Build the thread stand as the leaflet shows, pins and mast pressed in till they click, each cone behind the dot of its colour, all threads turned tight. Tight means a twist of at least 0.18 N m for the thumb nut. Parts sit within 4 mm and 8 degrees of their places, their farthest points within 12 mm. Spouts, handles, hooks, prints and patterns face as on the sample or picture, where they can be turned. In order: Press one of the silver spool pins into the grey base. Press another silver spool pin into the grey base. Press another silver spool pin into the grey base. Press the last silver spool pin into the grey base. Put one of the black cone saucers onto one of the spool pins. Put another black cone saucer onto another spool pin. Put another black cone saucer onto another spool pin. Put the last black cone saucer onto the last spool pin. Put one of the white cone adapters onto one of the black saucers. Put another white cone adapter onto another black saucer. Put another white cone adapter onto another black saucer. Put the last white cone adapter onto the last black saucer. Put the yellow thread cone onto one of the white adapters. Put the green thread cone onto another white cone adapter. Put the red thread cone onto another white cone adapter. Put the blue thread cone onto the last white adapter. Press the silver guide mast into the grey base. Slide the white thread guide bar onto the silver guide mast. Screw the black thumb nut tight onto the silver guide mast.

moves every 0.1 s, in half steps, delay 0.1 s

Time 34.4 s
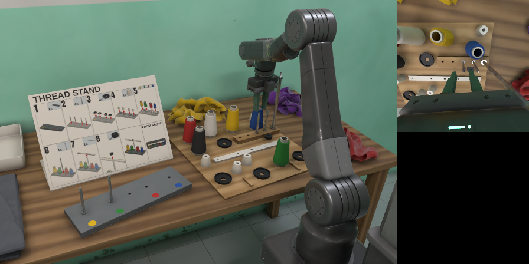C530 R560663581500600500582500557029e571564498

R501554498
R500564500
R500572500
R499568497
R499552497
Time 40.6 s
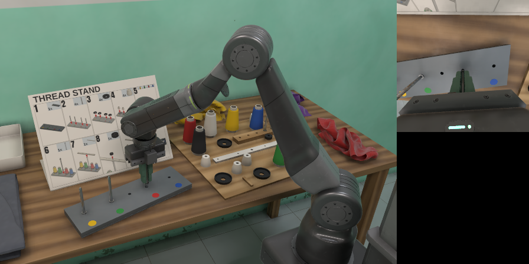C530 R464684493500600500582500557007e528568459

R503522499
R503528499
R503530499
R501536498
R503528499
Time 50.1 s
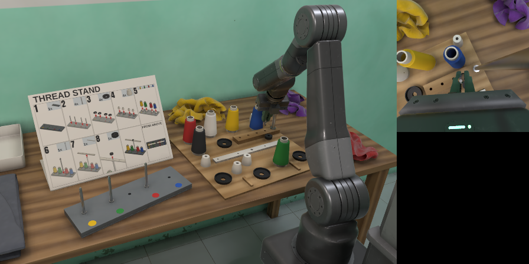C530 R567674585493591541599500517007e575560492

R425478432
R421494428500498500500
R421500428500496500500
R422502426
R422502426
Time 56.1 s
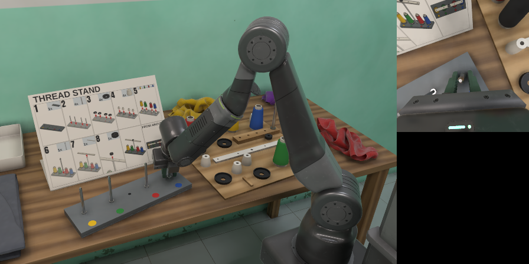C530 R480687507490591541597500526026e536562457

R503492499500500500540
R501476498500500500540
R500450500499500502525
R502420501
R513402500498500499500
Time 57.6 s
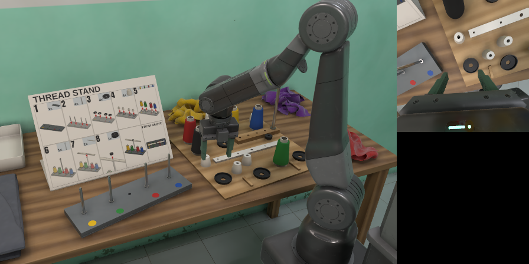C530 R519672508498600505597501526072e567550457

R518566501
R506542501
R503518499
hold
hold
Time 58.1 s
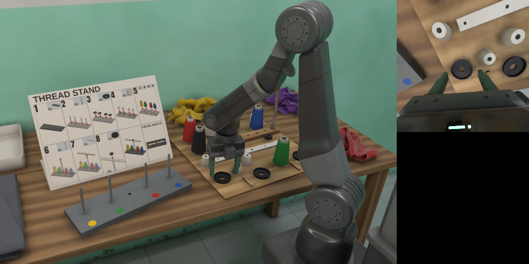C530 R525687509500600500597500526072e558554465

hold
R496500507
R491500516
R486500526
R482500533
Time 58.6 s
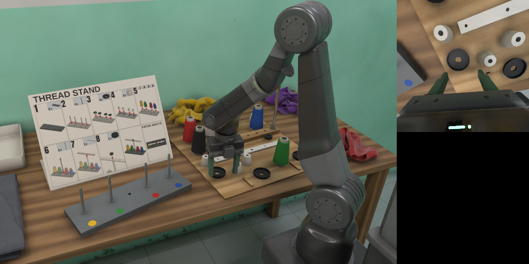C530 R523687510500600500597500526072e557555466

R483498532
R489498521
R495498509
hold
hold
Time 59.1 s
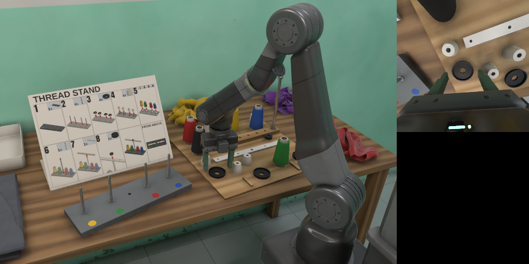C530 R520687517500600500597500526072e554557470

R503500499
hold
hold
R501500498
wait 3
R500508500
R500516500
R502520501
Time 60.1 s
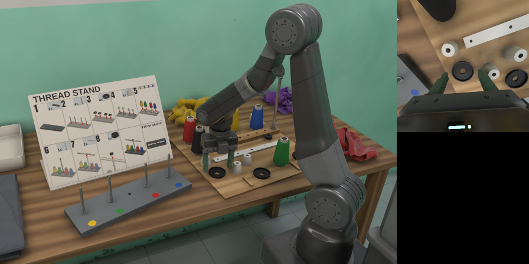C530 R520688517500600500597500526072e554557470

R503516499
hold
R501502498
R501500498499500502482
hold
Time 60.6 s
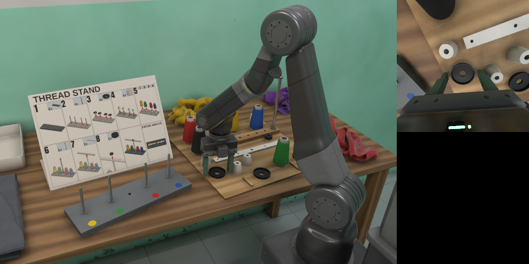C530 R520691517500600500597500526072e552558472

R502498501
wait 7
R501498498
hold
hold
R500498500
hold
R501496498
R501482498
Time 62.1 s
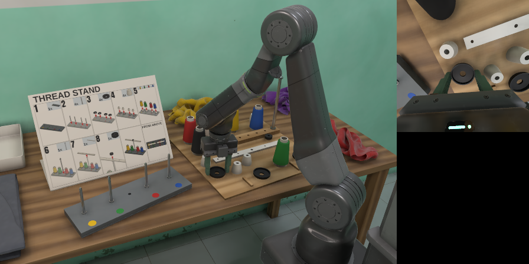C530 R520691517500600500597500526057e552558472

R499462497
R490432493
R478410486
R460406474
R440418463
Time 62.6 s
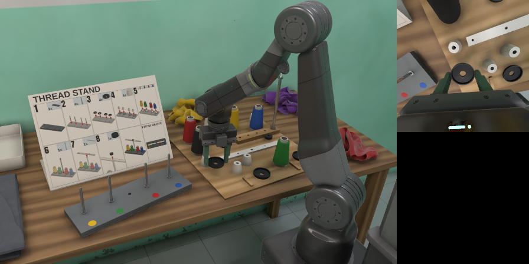C530 R518681516500600500597500526057e559554465

R423436454
R412452448
R407468445
R405478444
R403486443
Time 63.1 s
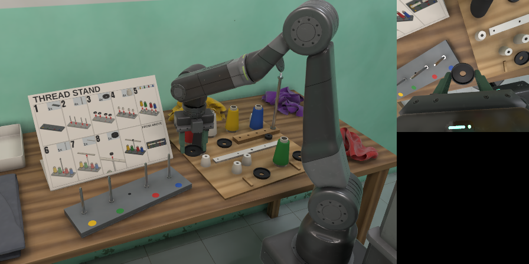C530 R496662503500600500597500526057e559553457

R403492443
R403496443
R403496443
R403496443
R403496443
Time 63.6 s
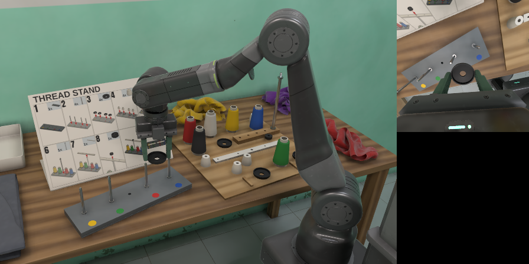C530 R470660488500600500597500526057e544558453

R403498443
R405498444
R405500444
R405502444
R405506444
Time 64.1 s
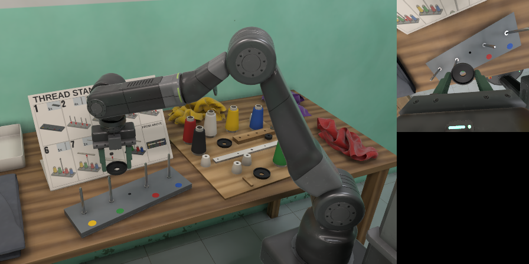C530 R444659472500600500597500526057e527567449

R412510448
R436516463
R462518477
R485510490
hold
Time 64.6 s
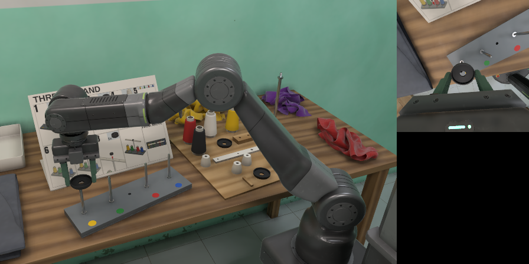C530 R424663461500600500597500526057e512580444

hold
hold
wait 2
R502508501
R502520501
R503534499
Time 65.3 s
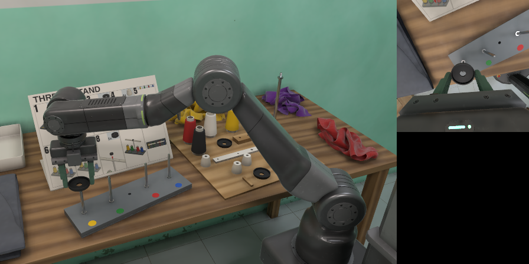C530 R423664460500600500597500526057e511581444

R503542499
R503560499
R502574501
R502572501
R503556499
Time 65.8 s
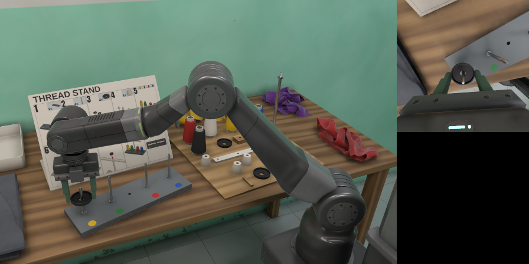C530 R423679461500600500597500526057e508585444

R503536499
R503520499
R502508501
hold
hold
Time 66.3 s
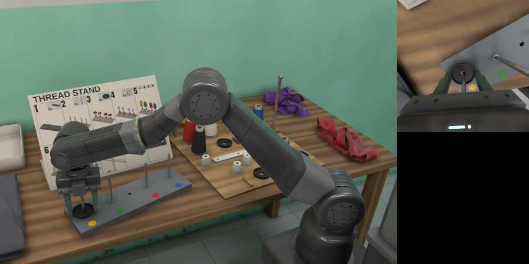C530 R423687461500600500597500526057e505588444

R504502500
R506502501
hold
R504502502
hold
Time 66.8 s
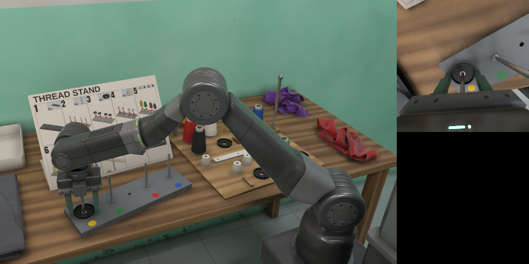C530 R424688461500600500597500526057e505588444

hold
R502498501500500500511
hold
hold
hold
R501496498500500500504
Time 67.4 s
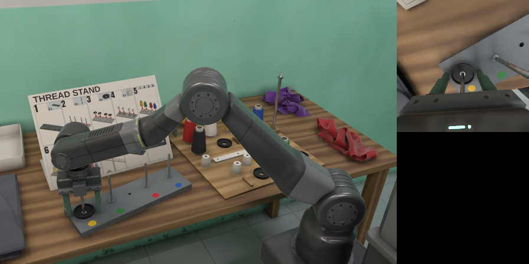C530 R424688461500600500597500526068e505588444

R501482498
R503464499
R510434503
R516410504
R530400512
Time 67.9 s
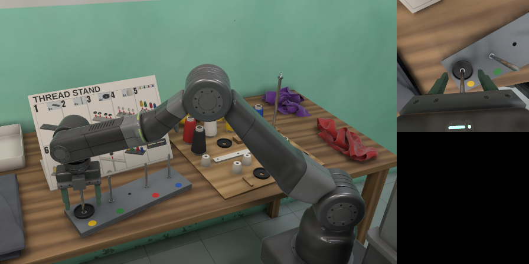C530 R424683461500600500597500526072e508585444

R547404519
R567420527
R582440533
R594464537
R599484540
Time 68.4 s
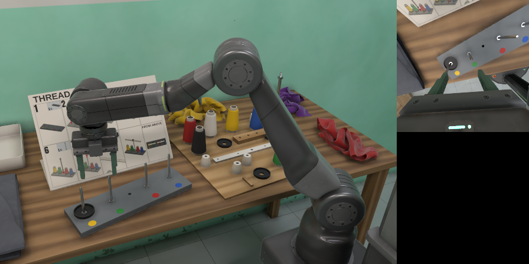C530 R438658467500600500597500526072e524570446

R602500542
R602510542
R601518541
R598522542
R598522542
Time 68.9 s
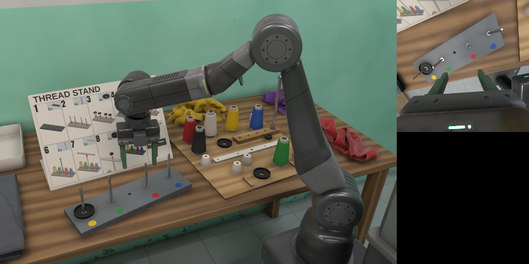C530 R462658477500600500597501526072e543558450

R601522541
R601524541
R599524540
R599522540
R601522541
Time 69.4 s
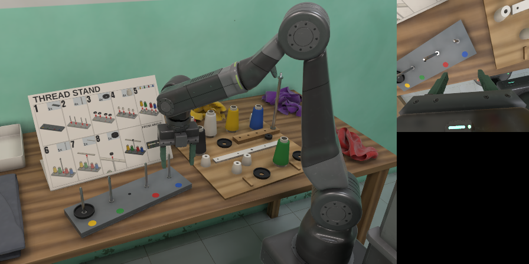C530 R488665488500600499597501526072e557553453

R600524543
R598524542
R599524540
R601522541
R599524540
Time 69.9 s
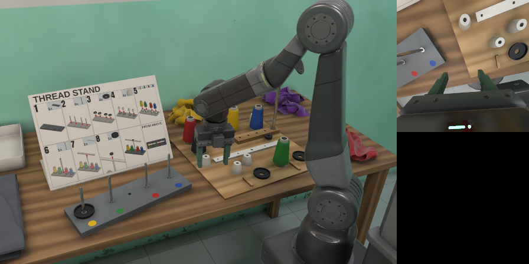C530 R517672500499600499597501526072e567550455

R598526542
R598528542
R596530541
R593534539
R585536537
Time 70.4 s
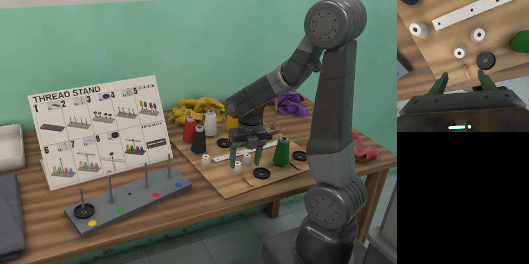C530 R543679511499600499597501526072e573550460

R563532527
R537526516
R515516506
R504506502
hold
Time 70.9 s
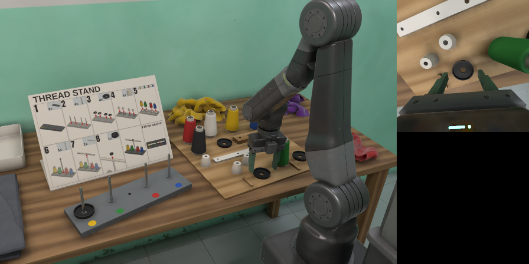C530 R557687517500600499597501526072e572552468

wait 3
R497498501
hold
R500500500
hold
hold
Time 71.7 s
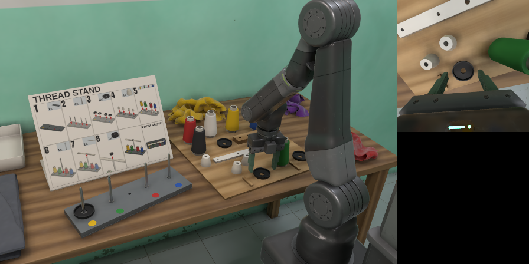C530 R557687517500600500597500526072e572552468

R501508498
R501516498
R500518500
R500516500
R501510498
hold
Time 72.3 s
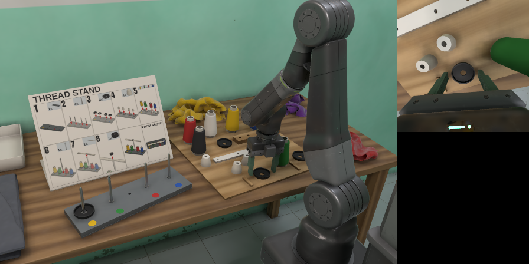C530 R557691517500600500597500526072e570553471

hold
R500500500500500500482
hold
hold
R501498498
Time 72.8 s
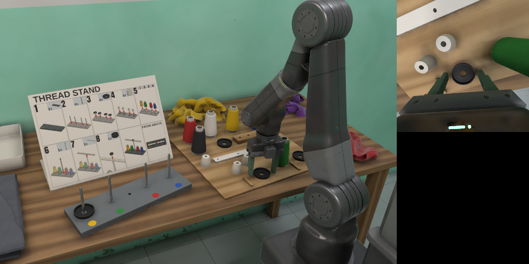C530 R557691517500600500597500526072e569553472

hold
hold
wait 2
R500484500
R495464497
R470446488
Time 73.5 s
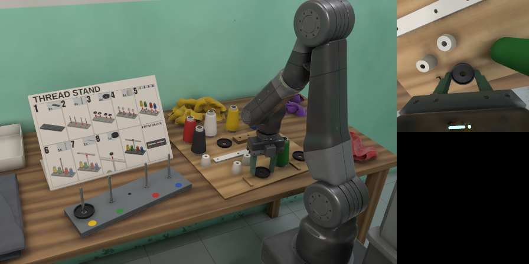C530 R557689517500600500597500526056e570553471

R443436478
R422440471
R410452465
R402462463
R399468464
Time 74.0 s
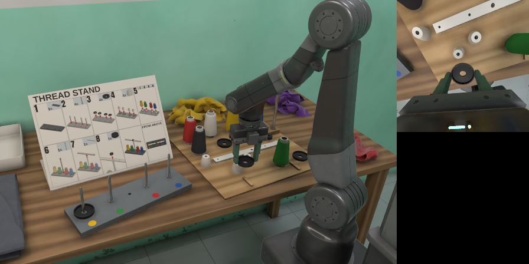C530 R539674510500600500597500526056e574549458

R399472464
R399476464
R397478463
R397480463
R398478461
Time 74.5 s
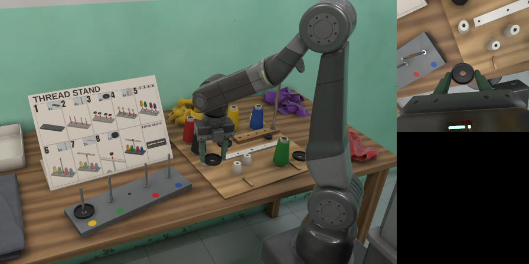C530 R512667500501600500597499526056e568550455

R398478461
R399478464
R399478464
R399478464
R400480462
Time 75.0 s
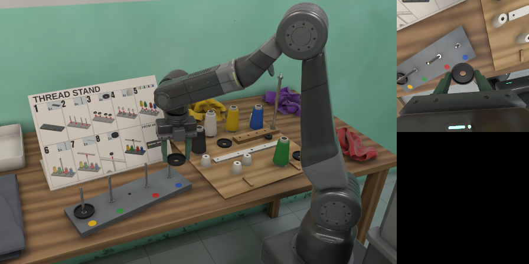C530 R484661490501600500597499526056e555553453

R400480462
R399482464
R399486464
R400494462
R404506464
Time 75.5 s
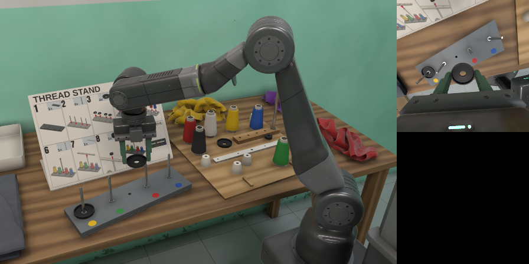C530 R456657480501600500597499526056e538561451

R413518467
R442526477
R473528490
R493518496
hold
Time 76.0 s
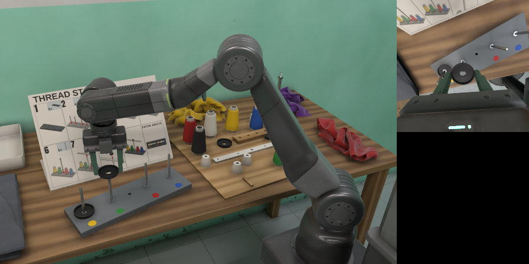C530 R440663474501600500597500526056e523570449

hold
hold
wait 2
R504498502
R504498500
R504498500
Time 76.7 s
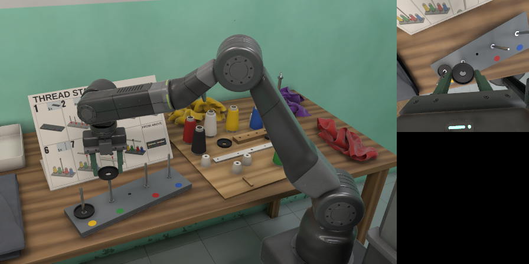C530 R440663474500600500597500526056e523571449

hold
hold
R502508501
R502520501
R503532499
R503542499
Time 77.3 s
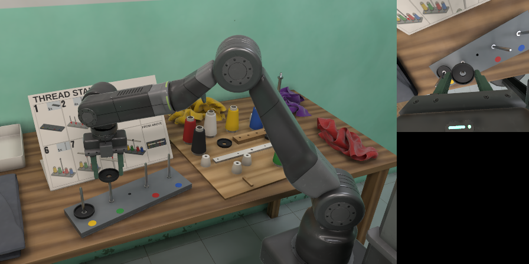C530 R440666474500600500597500526056e522571450

R503562499
R502576501
R502570501
R503554499
R503536499
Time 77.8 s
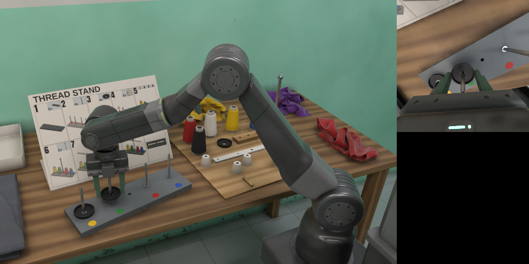C530 R440682474500600500597500526056e516576450

R503522499
hold
hold
hold
R500498500502500501511
hold
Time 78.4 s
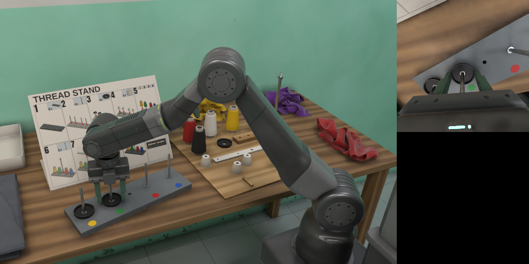C530 R440688474500600500597500526056e514578450

hold
hold
R503490499500500500505
R503474499
R503444499
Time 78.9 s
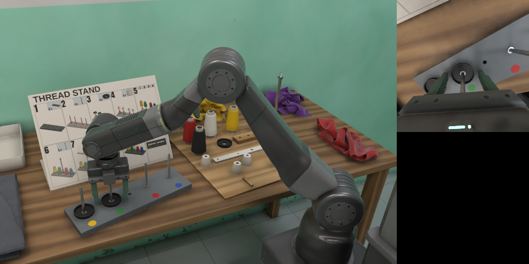C530 R440687474500600500597500526072e515578450

R504414500
R515398506
R534396514
R557416524
R583446536
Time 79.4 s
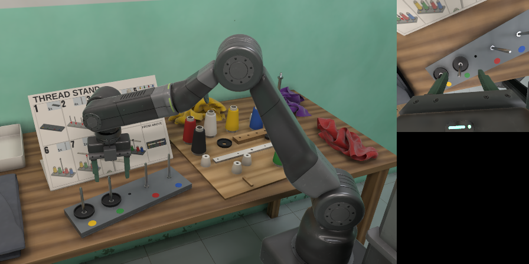C530 R442669475500600500597500526072e525569450

R599472544
R604488547
R604498547
R604500547
R605500546
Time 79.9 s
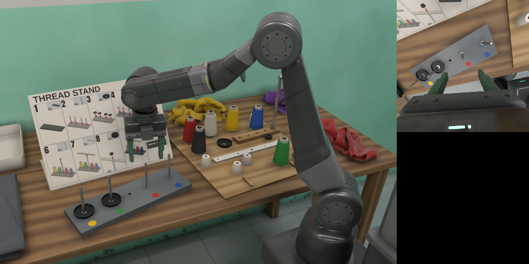C530 R465658486499600500597500526072e544558453

R605500546
R606498548
R606498548
R607500547
R605500546
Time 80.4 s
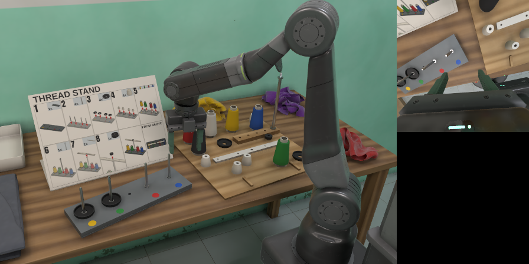C530 R496659500499600500597501526072e561552455

R604500547
R604500547
R604500547
R604498547
R604500547
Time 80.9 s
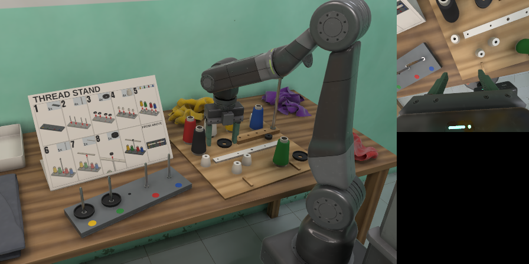C530 R524659512499600500597501526072e575549454

R603500549
R605500550
R606498548
R604500547
R604500547
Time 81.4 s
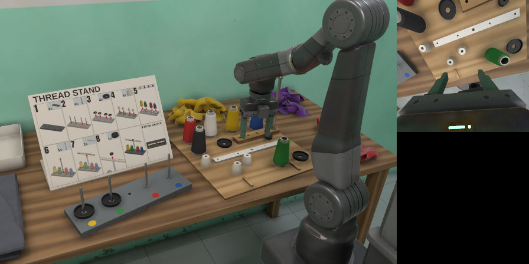C530 R551659525499600500597501526072e581548454

R603500549
R605500550
R603504549
R603512549
R592532545
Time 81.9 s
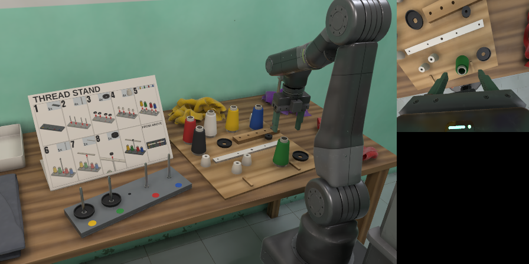C530 R576659536499600500597501526072e584549461

R576562537
R552586526
R526600514
R509592505
R500566500
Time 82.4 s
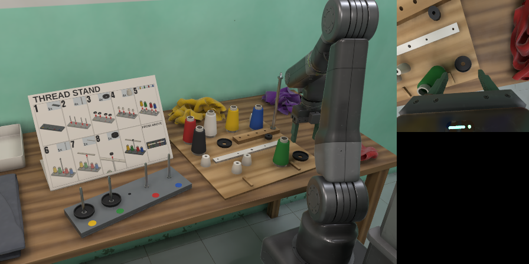C530 R596677546499600500597501526072e586554480

R498536499
R498514499
hold
hold
hold
hold
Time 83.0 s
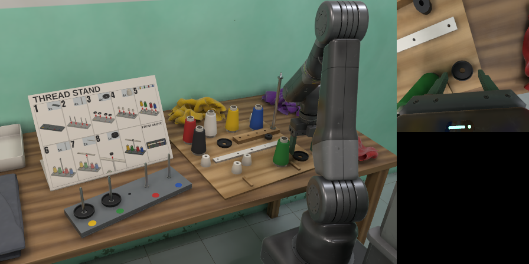C530 R596687546500600500597500526072e585557488

R498500499
R496500498
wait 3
R501508498
R501516498
R501520498
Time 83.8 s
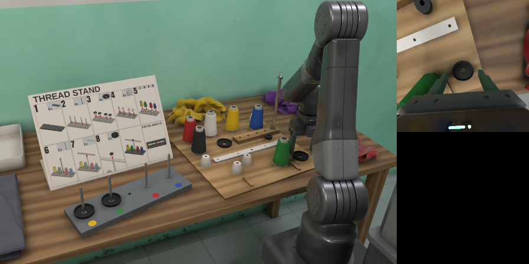C530 R596688546500600500597500526072e585557488

R499516497
R499508497
hold
hold
R500500500500500500482
hold
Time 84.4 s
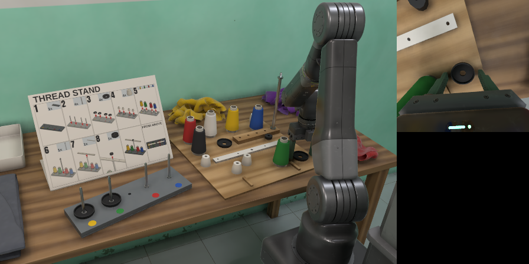C530 R596691546500600500597500526072e585559491

hold
R499498497
hold
hold
hold
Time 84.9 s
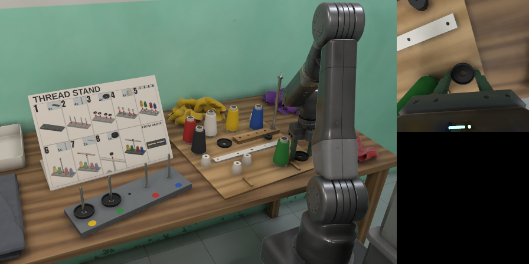C530 R596691546500600500597500526057e585559491

R501498498500500500497
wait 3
R498484499
R498464499
R495434497
R488412493
R476400489
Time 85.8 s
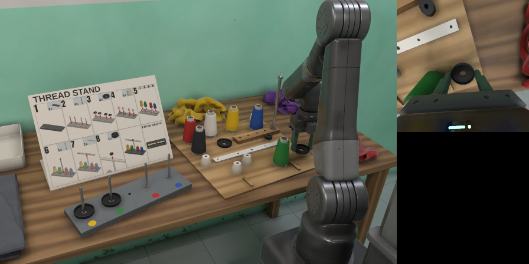C530 R596684546500600500597500526057e585556485

R464402483
R444412477
R429426471
R418442467
R411458463
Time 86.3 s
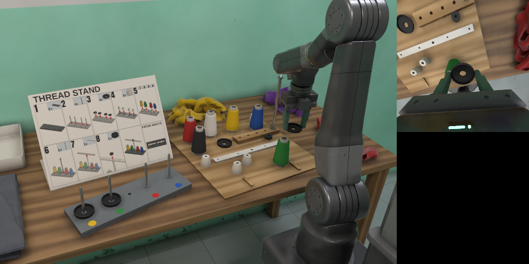C530 R584660541500600500597500526057e585549464

R404474459
R401486460
R399496459
R399502459
R399506459
